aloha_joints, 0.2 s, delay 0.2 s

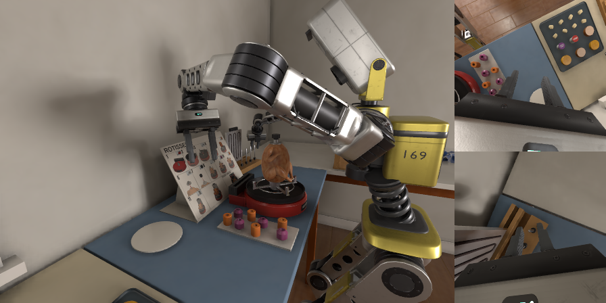R joints 103 44 -123 58 -98 63 -107, 615 -478 123, 30 -40 -86, -80 -60 0, 28. L joints 132 49 -123 90 -66 115 -5, 394 344 289, -32 25 -91, 62 78 0, 48. Torso joints 381. Base. Camera 63 768 435, 51 -83 -24, -86 -51 -3
[2.304, 0.859, -2.143, 1.578, -1.153, 2.010, -0.089, 0.44, 1.789, 0.764, -2.154, 1.008, -1.718, 1.095, -1.872, 0.25, 0.381, 0.000, 0.000, 0.000]

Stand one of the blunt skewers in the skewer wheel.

[2.304, 0.859, -2.143, 1.578, -1.153, 2.010, -0.089, 0.44, 1.790, 0.765, -2.154, 1.010, -1.718, 1.096, -1.872, 0.00, 0.381, 0.000, 0.000, 0.000]
